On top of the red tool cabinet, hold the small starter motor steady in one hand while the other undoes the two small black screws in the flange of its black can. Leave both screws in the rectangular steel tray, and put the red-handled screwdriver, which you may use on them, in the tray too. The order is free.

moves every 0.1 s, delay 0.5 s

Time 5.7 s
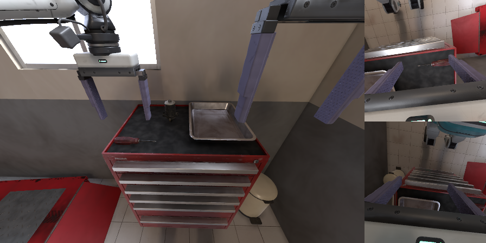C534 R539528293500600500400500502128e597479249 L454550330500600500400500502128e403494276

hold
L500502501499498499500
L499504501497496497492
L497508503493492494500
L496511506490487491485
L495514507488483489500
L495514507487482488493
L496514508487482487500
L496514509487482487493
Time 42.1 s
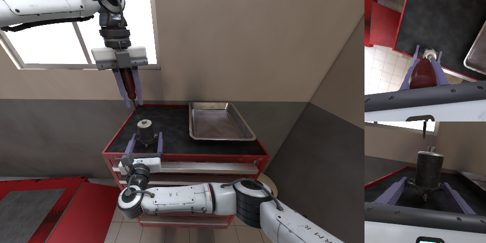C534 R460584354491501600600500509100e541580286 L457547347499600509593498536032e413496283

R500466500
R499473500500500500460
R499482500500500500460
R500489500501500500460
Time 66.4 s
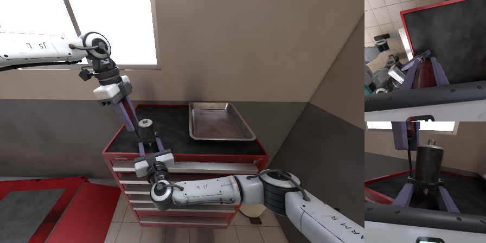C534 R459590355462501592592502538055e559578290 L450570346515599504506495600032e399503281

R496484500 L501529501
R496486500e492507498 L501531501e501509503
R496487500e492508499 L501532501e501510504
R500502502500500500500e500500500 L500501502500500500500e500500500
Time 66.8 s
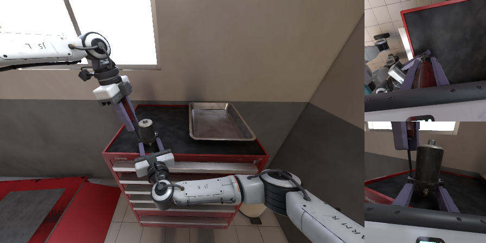C534 R459590355461501592592502539055e559578290 L450570346515599504505495600032e399503281

Re500499500 L500502503e500499500
hold
hold
hold
L499503500
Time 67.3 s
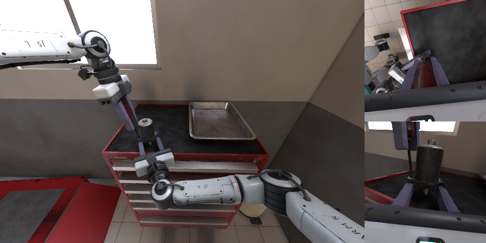C534 R458588355461500592592501539055e559577291 L450569346515599504506495600032e399502280

L499501499
L499499500
R500501501 L499496500
R501500500 L499492499
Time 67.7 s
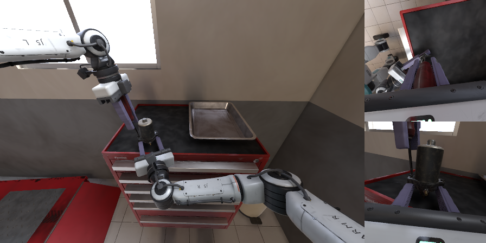C534 R459589355462500592592501538055e559578290 L450568346516599505505494600032e399502280

R501499499 L499492499
R501498499501500500500 L500494498501500500500
R500497498503500500500 L500497495503500500500
R500496496504500500500 L500498492504500500500
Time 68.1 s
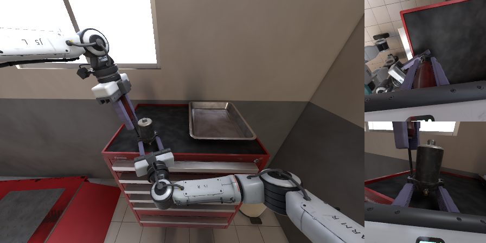C534 R459589355462500592592501538055e559578290 L450568346515599504505495600032e399502279

R500495494505500500500 L500499490505500501500
R500496493506500500500 L500500489505500501500
R500497492507501500500 L500501487506501500500
R499496492508501499500 L500502486506501500500
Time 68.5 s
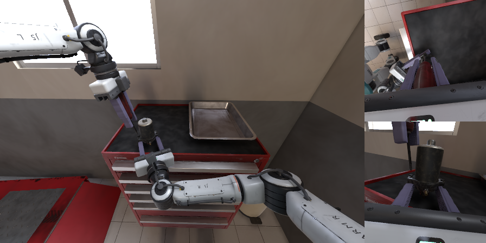C534 R459588354461500592592501539055e559578289 L450565345515599505505494600032e398501277

R499496491508500499500 L500502486507500500500
R500497492507500500500 L501502486507500501500
R501498492507500500500 L501503486506500501500
R500498492507500500500 L500503487506500501500
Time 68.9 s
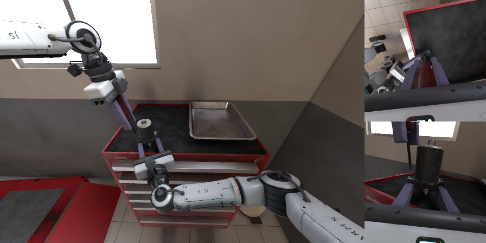C534 R459587352462492592592498538055e558580289 L450565341514598513505486599032e392499271

R499498492507500500500 L500503488506501500500
R499498493506500500500 L500504488506501500500
R500499494505500500500 L500504490505500501500
R500500495504500500500 L500503492504500501500
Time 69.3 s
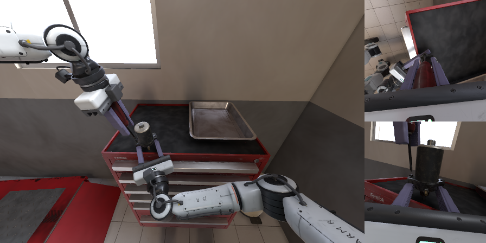C534 R459587348462482591592493537055e557582287 L450567335514596524506475597032e387499265

R500501496503500500500 L500503494502500500500e493507498
R500502498 L500503496501500500500e494509501
R500503499 L500503498501500500500
R501501500500500500500
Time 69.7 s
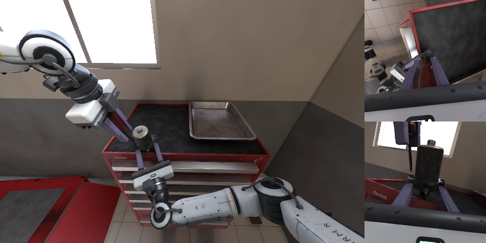C534 R459586345462473588592489536055e556583286 L450568330514594533507466594032e382500260

hold
hold
hold
hold
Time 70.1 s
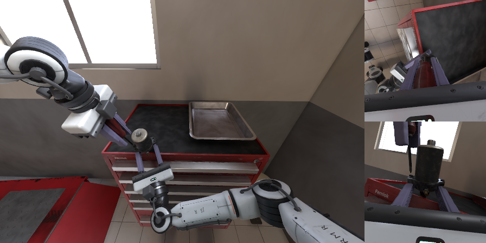C534 R458587343462469587592487536055e556584286 L450570327513592536507463593032e380502259

L500500501
L500500502
L500501502
hold
L500501501
hold
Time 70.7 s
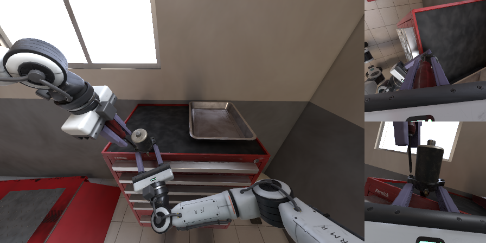C534 R458587344462469587592487536055e556584286 L450570328513592536507463592032e380503259

L500501500
L500501500
R500500500 L500502501
L501502501
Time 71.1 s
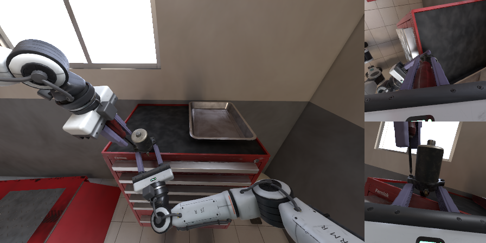C534 R458587344462469587592487536055e556584286 L450570328513592536507463592032e380503260

R500499499500500501500 L501503501
R499498499500499502500 L500504500
L500504500499500500500
L500504501
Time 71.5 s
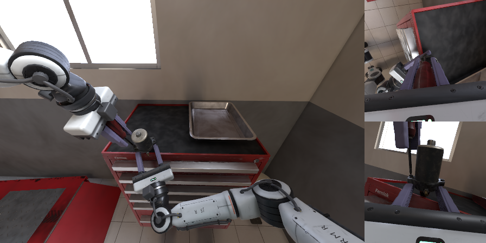C534 R458587344462469587592487536055e556584286 L450571328513592536507463592032e380503260

hold
hold
R498496498500499503500 L500507501
R497495498500498504500 L500510501
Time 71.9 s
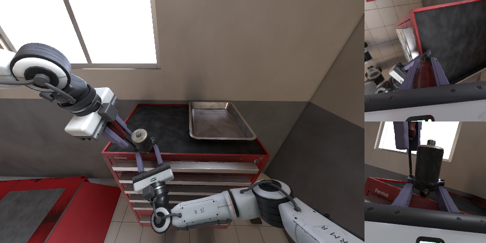C534 R458587344462469587592486536055e556584286 L450571329513592537507462592032e380503260

R496493497500498505500 L500513502
R496491496500497506500 L500516502498500501500
R495490496 L500519503
R494488495500497507500 L500521503
R494487495500496508500 L500523503497500500500
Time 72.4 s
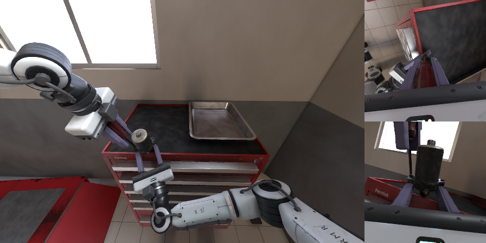C534 R458587344462469587592486536055e556584286 L450571329513592537507462592032e380503261

L500524503
R494486495501496509500
hold
R493486495500496509500
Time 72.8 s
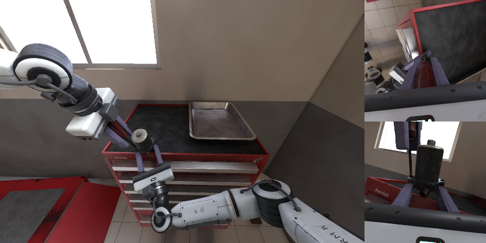C534 R458587344462469587592486536055e555584287 L450572329512592537507462592032e380503261

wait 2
L500526504
R493485494 L500527504
R493485494500495510500
R500502502500500500500 L500501502500500500500
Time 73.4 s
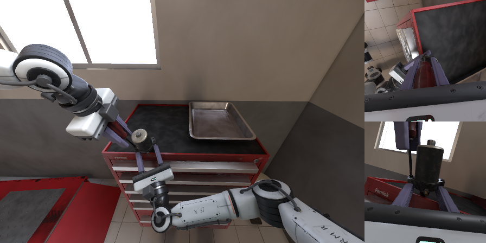C534 R458587344462469587592486536055e555584287 L450572329513592537507462592032e380503261

hold
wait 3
R499501501499499501500 L499504502
R498499500499498502500 L499506503499500499500
R497497498499497504500 L499509504
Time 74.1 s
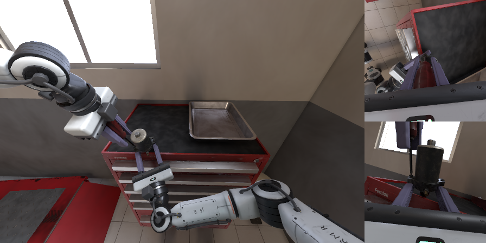C534 R458587344462469587592485535055e555584286 L450571329513592537507462592032e380503261

R496496497500497505500 L499512505500500500500
R495494496501496505500 L500515506
R494492495501495506500 L500518507
R493491494500495508500 L500521508
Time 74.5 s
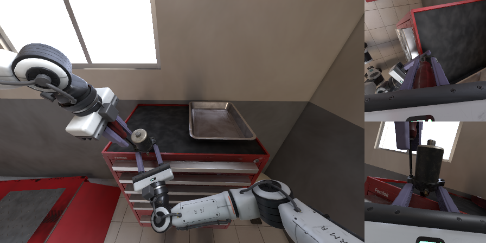C534 R458587344462469587592486536055e555584286 L450572329513592536507463592032e380504261

R492490493500494509500 L500523508
R491489492 L500524509
R500502503500500500500 L500501503
L500502503
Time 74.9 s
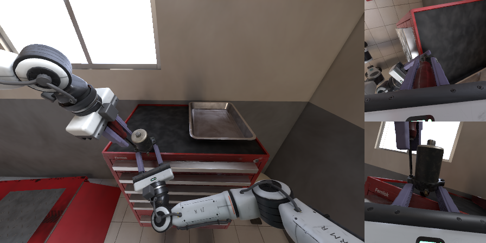C534 R458587344461469587592485536055e556584287 L450572329513592536507463593032e380504262

hold
hold
L500502502
R500502502499500501500
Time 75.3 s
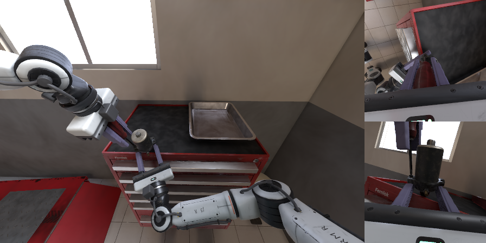C534 R458587344461469587592485536055e555584286 L449571329513592536506463593032e380504261

R500502502498500501500 L500503503499500499500
R500501502497499502500 L500503504498499499500
R500501502496499503500 L499504504498499500500
R500500502 L499506503498499500500
R499498501499499503500 L498510502
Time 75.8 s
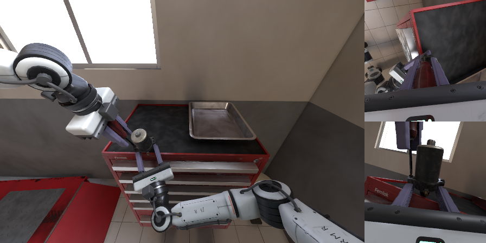C534 R458587344461469587592485536055e556584286 L450571329513592536507463593032e380504261

R499496501499499504500 L498513502498499501500
R499495500499499505500 L498516502
R498493500500498506500 L498519503497499502500
R497492499500498507500 L497521502
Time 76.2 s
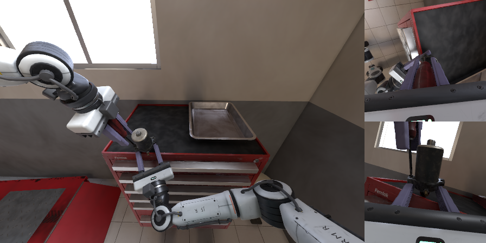C534 R458587345461472588592487536055e556584286 L450571330514593534506465593032e380504262

R497491499500498508500 L496524503
R497490499 L496525503497499502500
R497489499500498508500 L496526503496498503500
R497488499500497509500 L497527503
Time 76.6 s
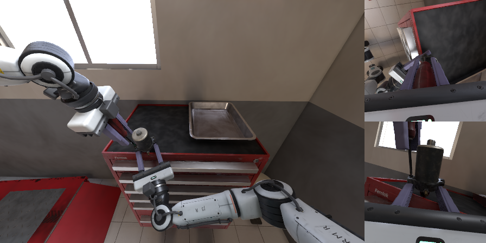C534 R458587345461472588592487537055e557584287 L450571330514593534506465593032e380504263

L497527503
hold
hold
R498487499501498510500 L497527503496497502500
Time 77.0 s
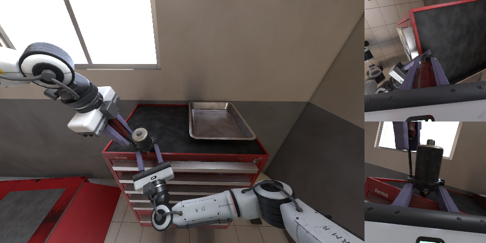C533 R458587345461472588592487537055e556584287 L450571330514593534506465593032e381504263

R498487499501499510500 L497527503496496501500
R500502503500500500500 L500501503500500500500
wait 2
L501502501500500500500
hold
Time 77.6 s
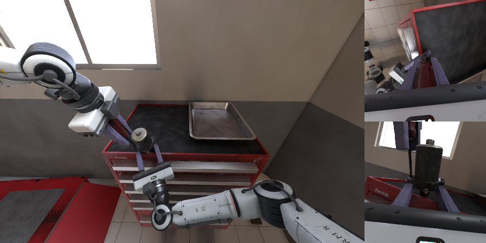C533 R458587345461473588592487537055e556584287 L450572330513593534506465593032e381504263

hold
R500502501499500501500 L501503501499500500500
R500502501499500502500
R500501501498500502500 L501504502498500500500
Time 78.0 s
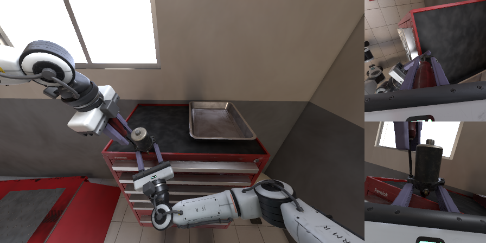C534 R458587345461473588592486537055e557584286 L450571330513593534506465593032e381504263

R500500500498500503500 L500505502498500499500
R500499500 L500508501498500499500
R499498499500499504500 L499512501498500500500
R498496499500499505500 L500515502
R498495499499498506500 L499517502498499501500
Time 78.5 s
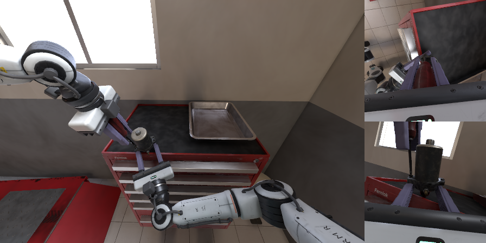C534 R458587345461473588592487537055e557584286 L450571331513593533506466594032e381504263

R498493498 L499520502
R498492497500498507500 L499522502497499501500
R497492497500497508500 L499523502
R497491497 L499524502
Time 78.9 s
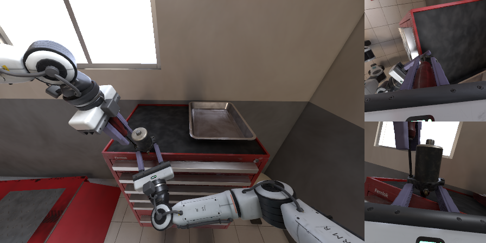C534 R459587345461474588592487537055e557585286 L450571331514594532506467594032e381505264

hold
hold
R498491497499498509500
R498491497499499509500 L499524503496497500500
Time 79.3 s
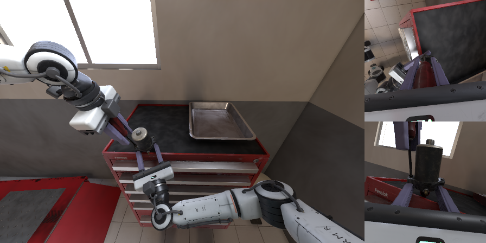C534 R459588345461474588592487537055e557585286 L450571331513594532506467594032e381505264

R499491498499500509500 L499525502494481495500
R499491498500501510500 L499525502491463489500e505499506
R500502502500500500500 L500501503500501500500
L500501503502518506500
hold
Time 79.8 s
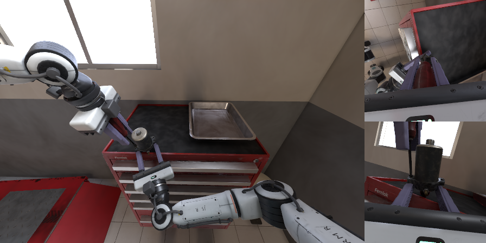C534 R459588345461474588592487537055e557585286 L450571331513594533506466594032e381505264

R500502501
hold
hold
L500502501500502500500
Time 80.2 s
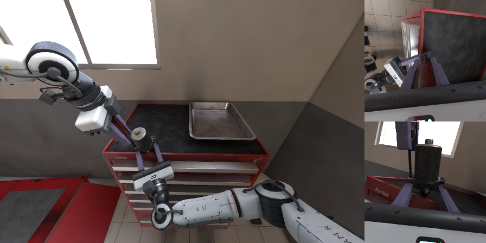C534 R458587345460475588592487538055e557584286 L449571330513594532497468595032e381504263

R500501501499500501500 L500503501500504501500
R500501501499499502500 L500504501499505501500
R500500501 L500505501499505501500
R499499501499498503500 L500507501499504501500
R499497500499498504500 L500511501
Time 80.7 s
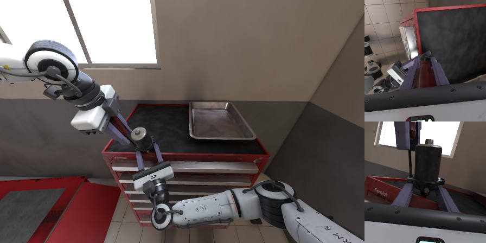C534 R458588345461475589592487537055e557585286 L450571331513594532498468595032e381504264

R498496499499497505500 L500514501498501502500
R498494498500497505500 L500517501
R498493498500497506500 L499520501
R497492498500496507500 L499522501497501502500
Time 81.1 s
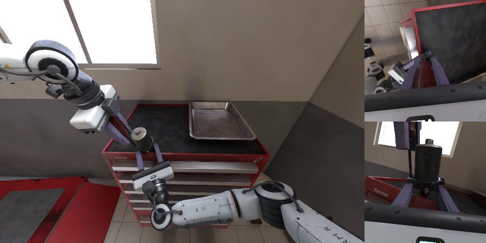C534 R459588345462475589592488536055e557585286 L450571331514594531504468595032e381505264

R497491497 L499523501
hold
L499524501
hold
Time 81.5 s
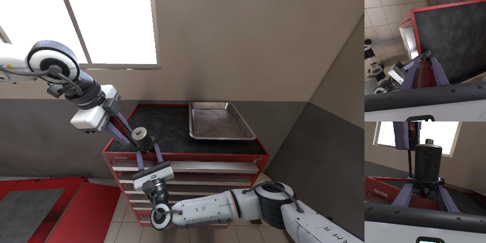C534 R459588346462475589592488536055e557585286 L450571331514594531504468595032e381505264

L499524502496500502500
R497490498500497508500 L499524502496499502500
L499524502496498501500
R498490498500498508500 L499524501496497501500
L499524501496496500500
